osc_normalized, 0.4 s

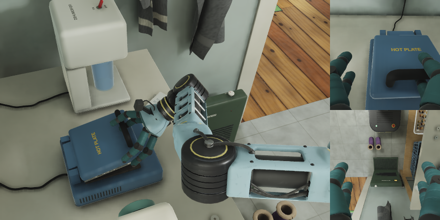R 286 3 484, 0 0 -100, 0 100 0, 112, tips 19 -66 131, 19 66 131, -19 66 131, -19 -66 131. L 470 558 179, 5 78 -62, 100 -4 3, 104, tips 18 60 131, 19 -60 131, -19 -60 131, -19 59 132. Camera -97 702 927, 62 -28 -73, -37 -93 4

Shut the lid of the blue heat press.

[0.000, 0.000, 0.000, 0.000, 0.000, 0.000, -1.00, 0.000, 0.000, 0.000, 0.000, 0.000, 0.000, 0.000, 0.000, 0.000, 0.000, 0.000, 0.000, -0.001, -0.047, -0.088, 0.032, 0.004, 0.000, -0.85, 0.000, 0.000, 0.000, 0.000, 0.000, 0.000, 0.000, 0.000, 0.000, 0.000, 0.024, -0.015]
